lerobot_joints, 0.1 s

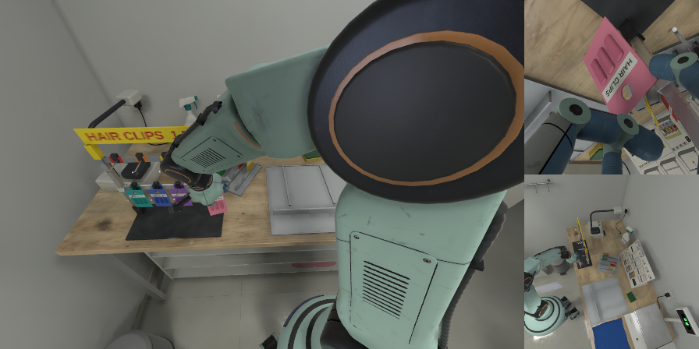R joints -22 6 119 -28 39 60, 433 103 201, 31 -16 -94, 90 -27 35, 59, tips 0 29 103, 36 20 147, -37 22 147. Torso joints 303. Base. Camera 39 167 678, 60 -37 -71, -52 -85 0
{"j1.pos": -22.1, "j2.pos": 5.6, "j3.pos": 119.1, "j4.pos": -28.4, "j5.pos": 39.5, "j6.pos": 59.6, "grip.pos": 42, "thumb_x.pos": 0.0, "thumb_y.pos": 28.6, "thumb_z.pos": 102.6, "index_x.pos": 36.1, "index_y.pos": 20.1, "index_z.pos": 146.5, "middle_x.pos": -36.6, "middle_y.pos": 22.0, "middle_z.pos": 147.1, "t1.pos": 302.6, "forward.pos": 0.0, "left.pos": 0.0, "turn_left.pos": 0.0}

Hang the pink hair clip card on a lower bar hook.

{"j1.pos": -28.5, "j2.pos": 9.4, "j3.pos": 119.9, "j4.pos": -42.8, "j5.pos": 36.9, "j6.pos": 85.5, "grip.pos": 31, "thumb_x.pos": 0.0, "thumb_y.pos": 28.5, "thumb_z.pos": 102.6, "index_x.pos": 31.9, "index_y.pos": 19.3, "index_z.pos": 145.9, "middle_x.pos": -32.4, "middle_y.pos": 21.4, "middle_z.pos": 146.7, "t1.pos": 302.5, "forward.pos": 0.0, "left.pos": 0.0, "turn_left.pos": 0.0}
